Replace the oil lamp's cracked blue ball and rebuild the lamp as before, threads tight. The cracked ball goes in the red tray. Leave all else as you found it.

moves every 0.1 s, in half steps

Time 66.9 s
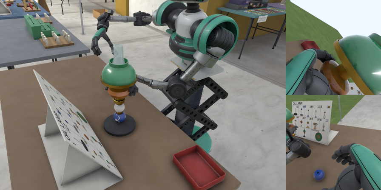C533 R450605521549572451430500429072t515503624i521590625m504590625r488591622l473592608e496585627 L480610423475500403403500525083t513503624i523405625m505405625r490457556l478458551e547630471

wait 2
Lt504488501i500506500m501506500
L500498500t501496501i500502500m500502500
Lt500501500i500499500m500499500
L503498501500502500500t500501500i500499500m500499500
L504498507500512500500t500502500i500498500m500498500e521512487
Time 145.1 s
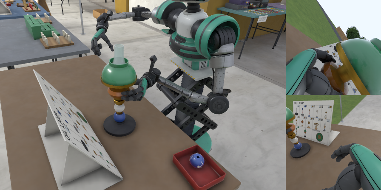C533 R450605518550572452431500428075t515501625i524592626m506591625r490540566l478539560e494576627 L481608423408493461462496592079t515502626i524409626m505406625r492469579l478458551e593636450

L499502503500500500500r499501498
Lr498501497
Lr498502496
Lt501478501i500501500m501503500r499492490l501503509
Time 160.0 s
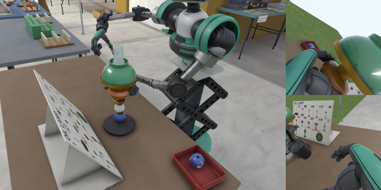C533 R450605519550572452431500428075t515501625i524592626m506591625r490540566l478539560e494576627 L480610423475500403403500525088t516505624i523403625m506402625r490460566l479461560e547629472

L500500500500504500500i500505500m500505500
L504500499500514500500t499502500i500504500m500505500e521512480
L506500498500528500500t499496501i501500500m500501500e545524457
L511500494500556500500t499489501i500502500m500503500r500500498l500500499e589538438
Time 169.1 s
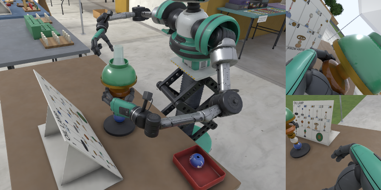C533 R450605518550572452431500428075t515501625i524592626m506591625r490540566l478539560e494576626 L479608422495499600600500505082t516501625i525404626m507404625r490458556l478459551e580613413

L485500501497568499500e341450504
L488498502497560499500e349438516
L490498501497548499500e371434523
L494498502500532500500e408444521
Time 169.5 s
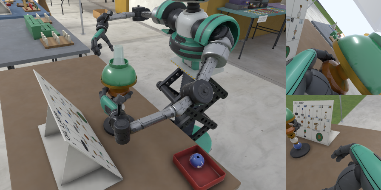C533 R450605519550572452431500428075t515501625i524592626m506591625r490540566l478539560e494576627 L479608422536500593593500464082t515502625i525405626m506404625r490457556l478459551e551602415

L496498501500516500500
hold
hold
hold
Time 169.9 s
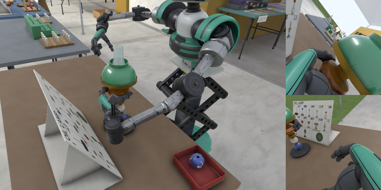C533 R450605519550572452431500428075t515501625i524592626m506591625r490540566l478539560e494576627 L479608422543500590590500457082t515502625i524405626m506404625r490457556l478459551e545597417

Lt499491501i499504500m501504500
Lt500499500i500501500m500501500
Lt500501500i500499500m500499500
L499500498500496500500t500501500i500498500m500498500
L501500491500486500500t500501500i500497500m500497500
L503502484501472502500t500501500i500497500m500497500
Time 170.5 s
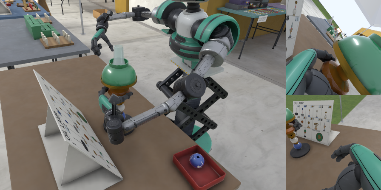C533 R450605519550572452431500428075t515501625i524592626m506591625r490540566l478539560e494576627 L478608421539500592592500461087t515505624i524403626m506402625r490457556l478459551e547599416

L508502480501456502500t500506499i500493499m500493500r500501502l500501502
L517502482501444502500r500502506l501502505
L524500483500436500500i499495499m500495500r500501504l500501504e660544479
L528502488502432499500r500503504e668528489
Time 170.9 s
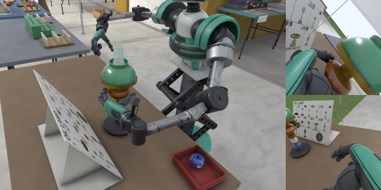C533 R450605518550572452431500428075t515501625i524592626m506591625r490540566l478539560e494576626 L479608418511501599599500489096t515510623i524397625m506396625r490459559l479460554e573609412

L529502492503428501500r500502504l500500502e666514505
L531502498503428501500e655514525
L529500505500424500500e642520551
L528502514500418500500r500500502l500500502e632516565
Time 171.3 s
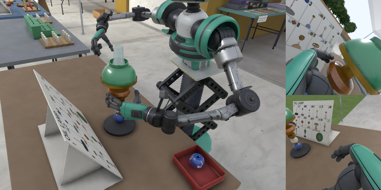C533 R450605519550572452431500428075t515501625i524592626m506591625r490540566l478539560e494576627 L483609417456501590590500544096t515511623i523395624m506395625r490461564l478460557e604612416

L527498516501416502500e617494557
L522496520501422502500r500499501
L516496522501430504500r500499501l501500501e551450493
L511498526501432504500e519476494
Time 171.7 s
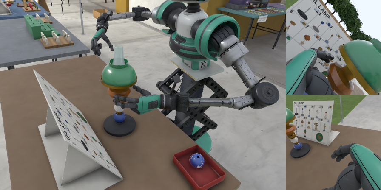C533 R450605519550572452431500428075t515501625i524592626m506591625r490540566l478539560e494576627 L486608420415500553553501585096t515511623i523395624m506395625r490460565l478460559e623606421

L507502527501422502500e488552538
L502504535500408500500l500501501e447624592
L495502542500400500500e397662639
L485498548501398502500e351648665
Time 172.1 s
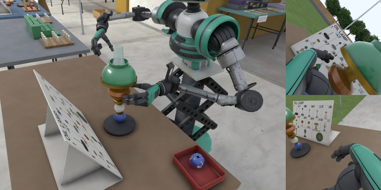C533 R450605518550572452431500428075t515501625i524592626m506591625r490540566l478539560e494576626 L487609422400500494494501600096t515511623i523395624m506395625r490460566l479461560e614625437

L473500545503396501500e313606652
L462496538501394502500e281552613
L456496526499392503500e275508591
L455496511498398501500e289470563
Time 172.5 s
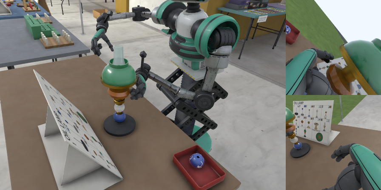C533 R450605519550572452431500428075t515501625i524592626m506591625r490540566l478539560e494576626 L484611425432500427427500568096t515511623i523395624m506395625r490460566l479461560e574639462

L461494503498412501500e325448545
L474492492499438503500e381452541
L485494488501464502500e434468542
L494498494502484499500e471484527
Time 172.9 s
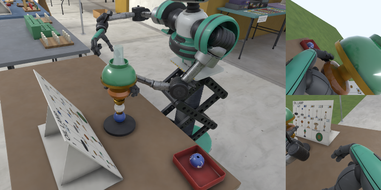C533 R450606519550572452431500428075t515501625i524592626m506591625r490540566l478539560e494576626 L480611424471499404404500529096t515511623i523395624m506395625r490460566l479461560e548630471

L497498499e491494510
Le501500502
hold
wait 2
L500498500t500493501i500506501m500502500
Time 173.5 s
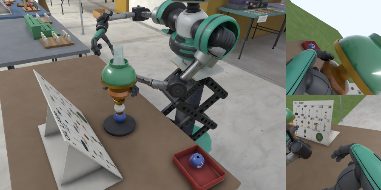C533 R450605519550572452431500428075t515501625i524592626m506591625r490540566l478539560e494576627 L480611423475500403403500525096t515511623i523395624m506395625r490460566l479461560e547629472

Lt500491501i500508501m500505500
L500498500500502500500
Lt500499500i500505500m500505500
Li500505500m500505500
Li501500500m500505500
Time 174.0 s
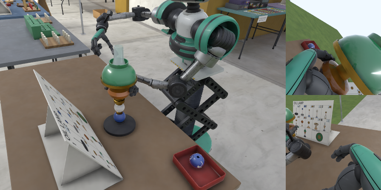C533 R450605519550572452431500428075t515501625i524592626m506591625r490540566l478539560e494576626 L480611423474500403403500526087t515506624i524405625m506402625r490460566l479461560e547629472

Li500499500m500505500
L500500500500504500500m500505500
L502500499500514500500t500494501i500503500m500501500e523512480
L506500498500530500500t500488502i500507501m500504500r500500498l500499498e546524457
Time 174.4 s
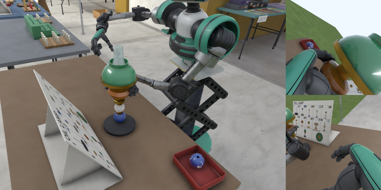C533 R450605519550572452431500428075t515501625i524592626m506591625r490540566l478539560e494576626 L480611423468500405405500532086t515504624i524404625m506403625r490460566l479461560e549630471

L511500494500556500500t500483502i500509501m500507500r500500497l501500497e588538436
L514500491499580498500m500508500e633542425
L514500487499598498500t500484501i499508501r500500497l501499497e668526405
L513500483499608498500t499484501r500500497l501500497e685494380
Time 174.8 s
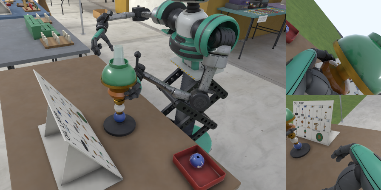C533 R450605519550572452431500428075t515501625i524592626m506591625r490540566l478539560e494576627 L480610423421500438438500579083t516503625i524406626m506405625r490460562l479460556e573637456

L513500481499610498500m501507500e684452359
L510502480499606498500m501506500r500500497l500500498e671406344
L507502478500602500500
L505500477500600500500t497483501i499506500r500499497l500500498
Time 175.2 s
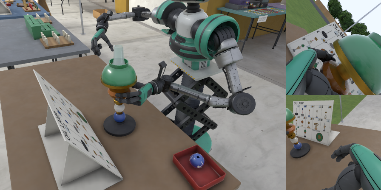C533 R450605519550572452431500428075t515501625i524592626m506591625r490540566l478539560e494576627 L480609422400499500500500600083t517504624i525406626m506405625r491460560l479460554e607621426

L502500480499592498500
L501500483499580498500l500499498e540434469
L499500484499572498500t497485501r499499498
L497504484501568496500e486560539
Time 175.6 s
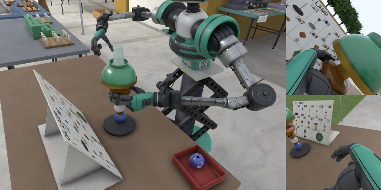C533 R450605519550572452431500428075t515501625i524592626m506591625r490540566l478539560e494576627 L480608423421499561561500579083t516502625i525405625m506403625r490459557l479459552e616607417

L495504485499572496500i498509501m501509500r499499499l500499499e448558522
L491504486499578498500e415536491
L488504489500580500500e390512468
L487504492500580500500t497487501r500498499e371490457
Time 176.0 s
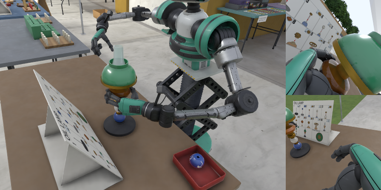C533 R450605518550572452431500428075t515501625i524592626m506591625r490540566l478539560e494576627 L480608422464499593593500536083t516502625i525404625m507403625r490458556l478459551e601614417

L485502494500582500500e352478464
L484500497499578498500
L485500499497572499500
L485500501497566499500
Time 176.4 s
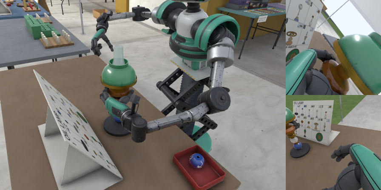C533 R450605519550572452431500428075t515501625i524592626m506591625r490540566l478539560e494576626 L479608422516499599599501484083t516503625i525405625m507404625r490457556l478459551e571609412

L488498502497558499500
L492498501497546499500
L494496502497530499500
hold
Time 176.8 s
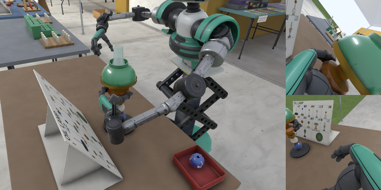C533 R450606519550572452431500428075t515501625i524592626m506591625r490540566l478539560e494576627 L479608422543500590590500457083t514503624i524406625m506405625r490457556l478459551e546598416

L500498500
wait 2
Lt500492501i499503500m501503500
Lt500499500i500499500m500500501
Lt500501500m500499500
L499500498500496500500t500502500i500499500m500499500
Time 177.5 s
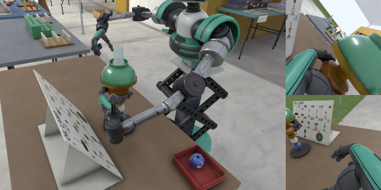C533 R450605519550572452431500428075t515501625i524592626m506591625r490540566l478539560e494576626 L479608422543500590590500457085t514504624i524405625m506403625r490457556l478459551e545598417

L499500492501486502500t500502500i500498500m500498499
L502502482501474502500t500502500i500497500m500497500
L510502480500456500500t500507499i499494501m500492500r500502504l500500502
L517502482502442499500t500506499l500501503
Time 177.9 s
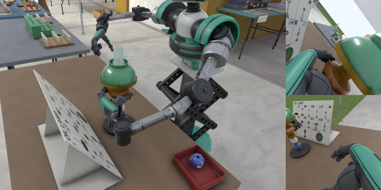C533 R450605519550572452431500428075t515501625i524592626m506591625r490540566l478539560e494576627 L478608419526501596596500474093t514508624i524400625m506399625r490457556l478459551e557604413

L522502484503436501500t501504499i499495500r500502507l501502506e665540475
L526500489503432501500i500497499r500500504l500501504e668518485
L529502492503430501500r500500504e667504500
L530500496500428500500r500500502l500500502e656506523
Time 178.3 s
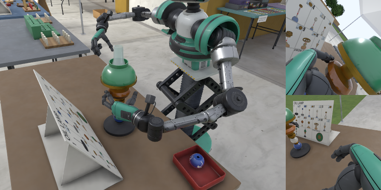C533 R450605518550572452431500428075t515501625i524592626m506591625r490540566l478539560e494576626 L481608417480500598598500520096t515512623i523398626m506395625r490459563l478460556e590609411

L529502505500426500500r500500502e641516547
L527500512501422502500r500500502
L525500517501420502500l501500502
L522500520501422502500r500501501
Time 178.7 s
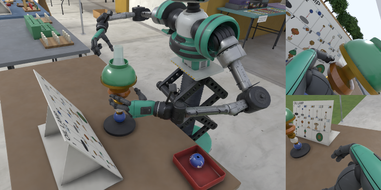C533 R450605519550572452431500428075t515501625i524592626m506591625r490540566l478539560e494576627 L485609418433501574574500567096t515512623i523399626m506395625r490459565l478460558e616611421

L517496524501424504500r500501501e556474517
L513496527501422504500e524502519
L507500533501414502500e485566556
L500504538502406499500e442626602
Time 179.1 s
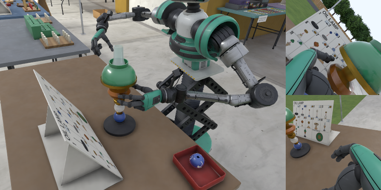C533 R450605518550572452431500428075t515501625i524592626m506591625r490540566l478539560e494576626 L487609421404500527527501596096t515512623i523399626m506395625r490460566l479460559e623612427

L493500542502402499500e392648642
L484500546501400502500
L472498543501398502500e311592647
L460498537501394502500e276542587
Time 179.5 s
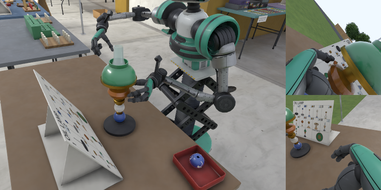C533 R450605519550572452431500428075t515501625i524592626m506591625r490540566l478539560e494576626 L487610424406500465465500594096t515512623i523399626m506395625r490460566l479460559e596638456

L455496524498392501500l500501500e270498555
L455496511496398501500e285464539
L462492500499414503500e332448547
L474492492499440503500e387454553
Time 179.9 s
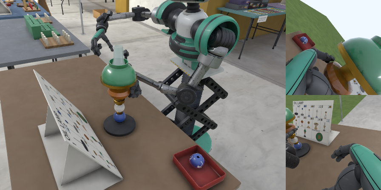C533 R450606519550572452431500428075t515501625i524592626m506591625r490540566l478539560e494576626 L481611424461500408408500539096t515512623i523399626m506395625r490460566l479461560e555633466

L484494491500466500500e438468549
hold
hold
Li500495498
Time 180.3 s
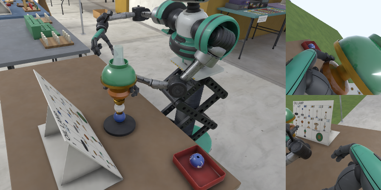C533 R450605519550572452431500428075t515501625i524592626m506591625r490540566l478539560e494576627 L480611423475500403403500525096t515512623i523399626m506395625r490460566l479461559e547629472

Li500496498
Lt500490501i500502499m500505500
Li501500500
Lt500491501i500498499m500505500
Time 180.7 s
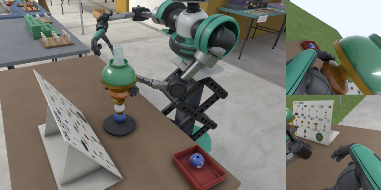C533 R450605519550572452431500428075t515501625i524592626m506591625r490540566l478539560e494576627 L480611423475500403403500525090t516504624i524399626m506399625r490460566l479461559e547629472

Lm500505500
Lt499498500m501505500
Li500499500m501505500
L504500499500508500500t500497500i500501500m500501500e511508490
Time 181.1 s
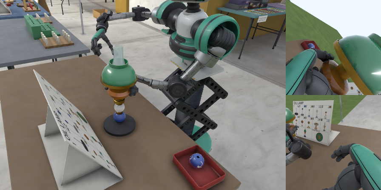C533 R450605519550572452431500428075t515501625i524592626m506591625r490540566l478539560e494576627 L480611423474500403403500526089t515503624i523396625m506403625r490460566l479461559e547629472

L506500498500520500500t500491501i500505501m500503500r500500499e530518475
L509500497500540500500t500486502i500508502m500505501r500500497l501499498e562530451
L513500494502566499500t500482501i500508502m500508500e606540434
L515500489501590497500r500500497l501500497e650538419
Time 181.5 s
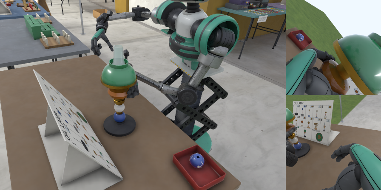C533 R450605519550572452431500428075t515501625i524592626m506591625r490540566l478539560e494576627 L480610423443500418418499557083t516501624i524402626m506403625r490460563l479460558e559635463

L516500484499604498500t499483501i500505501r500500497l500500497e680520409
L515500482499610498500
L512502479499608498500r500500497l500500498
L509502478500606500500i499502500r500500497l501499498
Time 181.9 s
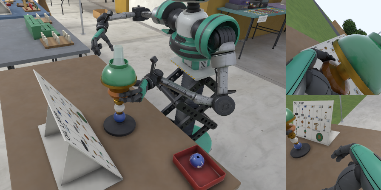C533 R450605519550572452431500428075t515501625i524592626m506591625r490540566l478539560e494576627 L480609422402500479479500598083t517503624i524404627m506405625r490460560l479461555e595633441

L507502477500604500500
L505500477500600500500t496481501r500499497l500499498e596336366
L502500480499588498500i500501500l500500498e555372414
L499500484499574496500l500499498
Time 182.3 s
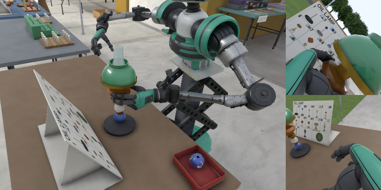C533 R450605519550572452431500428075t515501625i524592626m506591625r490540566l478539560e494576627 L480608423410499544544500590083t517501625i523403626m506404625r490459557l479460552e616606416

L497502486499564496500i500503500r499499499l500499499
L495504485499564496500i500503501
L493506486499568498500i500504501m501508500r500498499l500499499
L490506489499574498500
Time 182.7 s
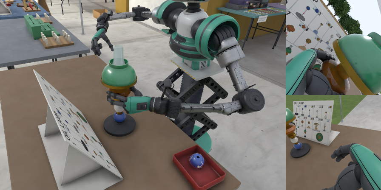C533 R450605519550572452431500428075t515501625i524592626m506591625r490540566l478539560e494576626 L480608422440500580580500560082t517500625i524403626m506403625r490458556l478458551e611616422

L488504489500578500500
L485502493499580498500e372486453
L484502495499582498500t495484500r499499500e357468452
L484500497499578498500e345460468
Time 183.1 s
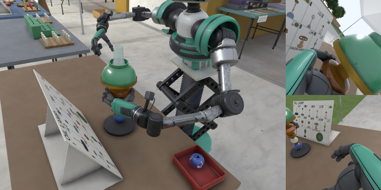C533 R450605518550572452431500428075t515501625i524592626m506591625r490540566l478539560e494576626 L480608421491499600600500509082t517501625i525403626m507403625r490457556l478458551e586615415

L483500499497572499500e342456488
L484500501497568499500e339444506
L488498502497560499500
L490498501498546501500
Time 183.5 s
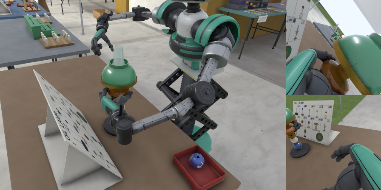C533 R450605519550572452431500428075t515501625i524592626m506591625r490540566l478539560e494576627 L479608421534499594594500466082t516501624i524403626m506404625r490457556l478458551e555605414

L494498502498530501500
hold
L498498501
Lt499483501i499503501
Lt499484501
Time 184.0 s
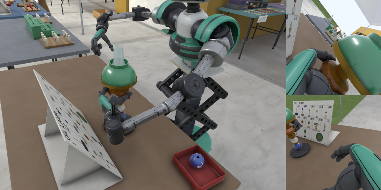C533 R450605519550572452431500428075t515501625i524592626m506591625r490540566l478539560e494576627 L479608422543500590590500457083t515501624i524403626m506403625r490457556l478458551e545598417

Lt499493500i500502500m500504500
Lt500501500i500501500m501500500
Lt500501500i500499500m500499500
Lt500501500i500498500m500498500
L501500496500492500500t500501500i500497500m500497500
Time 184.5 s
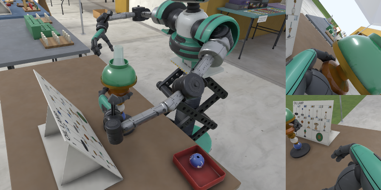C533 R450605519550572452431500428075t515501625i524592626m506591625r490540566l478539560e494576627 L478608422543500590590500457087t515504624i524402626m506402625r490457556l478458551e545598417

L500500487500478500500t500502500i500497499m500496500
L506502481501462502500t500508499i500495499m500493500r500500503l500501501
L513502481501448502500i500495499r500502506l501502505
L519502483503440501500t500505499i500496499r501504505l500502504e649550479
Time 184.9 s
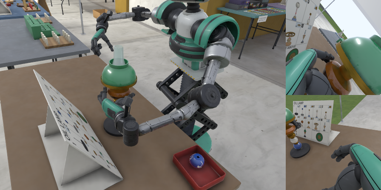C533 R450605519550572452431500428075t515501625i524592626m506591625r490540566l478539560e494576626 L478609419520501598598500480096t515511623i524396625m506396625r490457559l478459552e561607413

L525500485503434501500r500502505l501502506e662530485
L530502490503430501500r500500502e668518498
L532502495502428499500r500500502l501501504e666512515
L530502502502424499500r500500502e650522544
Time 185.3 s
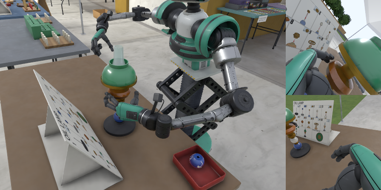C533 R450606519550572452431500428075t515501625i524592626m506591625r490540566l478539560e494576626 L483609416467500594594500533096t515512623i524395625m506395625r490459564l479461558e594611413

L529500509500420500500r500500502e638520563
L529500516501416502500r500500502e625504563
L524498519501420502500
L518498521501426502500
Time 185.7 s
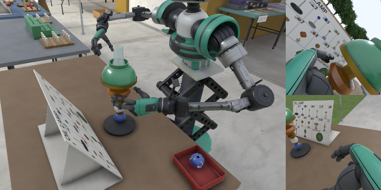C533 R450605519550572452431500428075t515501625i524592626m506591625r490540566l478539560e494576626 L486609419422501562562500578096t515512623i524395625m506395625r490460566l479461559e619611423

L512496523501432504500e531456485
L509498526501428504500e501514515
L505502532501414502500e464598569
L499504540500402500500e417652621
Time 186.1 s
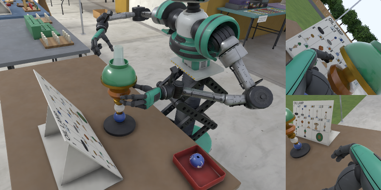C533 R450605518550572452431500428075t515501625i524592626m506591625r490540566l478539560e494576626 L487609421402499520520501598096t515512623i524395625m506395625r490460566l479461559e621613427

L488502546500398500500
L478498548500398500500e329626666
L466498541500394500500e292572626
L457496529501392502500e272524599
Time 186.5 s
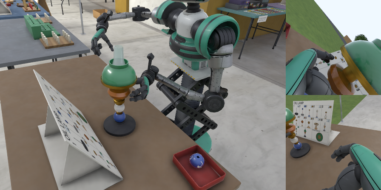C533 R450605519550572452431500428075t515501625i524592626m506591625r490540566l478539560e494576626 L485611425420500440440500580096t515512623i524395625m506395625r490460566l479461559e590638456

L455494516499396503500e280484575
L458496506499404503500e304454552
L467492496498426501500e357448540
L480492490500452500500e412458545
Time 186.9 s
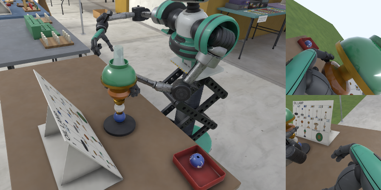C533 R450606519550572452431500428075t515501625i524592626m506591625r490540566l478539560e494576627 L480611424469500405405500531096t515512623i524395625m506395625r490460566l479461559e552632468

L490498491502478499500e461478534
Le486492515
L500498500500500500500
hold
Lt500492502i500502501m500503500
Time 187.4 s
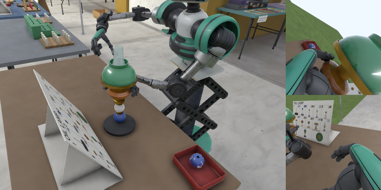C533 R450605519550572452431500428075t515501625i524592626m506591625r490540566l478539560e494576627 L480611423475500403403500525096t515512623i524395625m506395625r490460566l479461559e547629472

Lt500490502i500505501m500505500
L500500500m500505500
L500500500500502500500t500494500i500505500m500505500
Lt499501500i500504500m500505500
